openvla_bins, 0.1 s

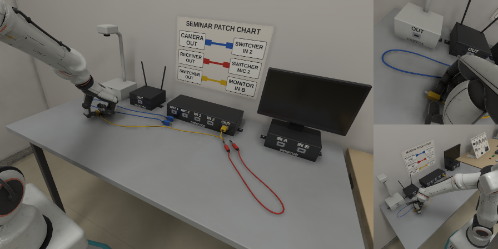R -391 -37 925, -30 80 53, 63 -25 73, 5, tips 25 47 154, 25 86 157, 9 62 105, -14 57 94, -30 56 85. Base. Camera 467, 6 -86 -51

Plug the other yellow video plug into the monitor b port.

129 125 127 133 129 124 9 128 129 128 128 127 128 128 128 128 128 128 128 128 128 128 128 128 128
